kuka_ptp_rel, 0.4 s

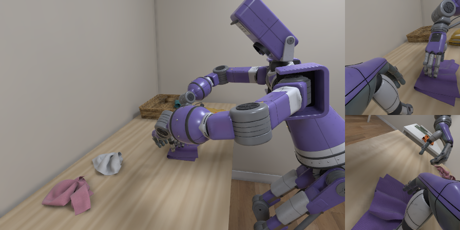R joints 117 33 -108 92 114 -39 -44, 502 -13 848, 0 1 -100, 5 100 1, 96, tips 15 -12 123, 21 105 124, 4 106 125, -13 107 122. L joints 110 66 -94 96 125 -40 -25, 525 196 914, -13 -38 -91, -76 63 -16, 46, tips 15 -17 125, 21 -77 125, 4 -77 125, -13 -77 122. Torso joints 395. Base. Camera 264 1041 1333, 26 -92 -30, -96 -27 -3

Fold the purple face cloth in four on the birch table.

R: PTP_REL {A1 -0.17, A2 0.43, A3 -0.07, A4 0.39, A5 -0.16, A6 0.09, A7 -0.07}
L: PTP_REL {A1 1.58, A2 3.26, A3 -2.05, A4 0.36, A5 3.07, A6 3.73, A7 6.42}
L: GRIP(45.3)
SET_torso({t1 1.1})
